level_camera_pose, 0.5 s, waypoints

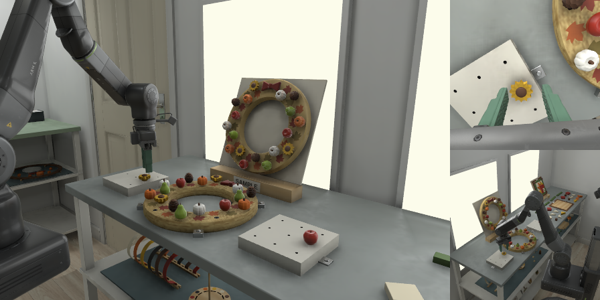R -249 308 1062, 0 100 -1, 37 -1 -93, 47. Base. Camera 384, 0 23 97, 100 0 0
R438577516500600499537499407047 B500500500

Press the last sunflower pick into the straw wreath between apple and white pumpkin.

R435580516500600499537500407047
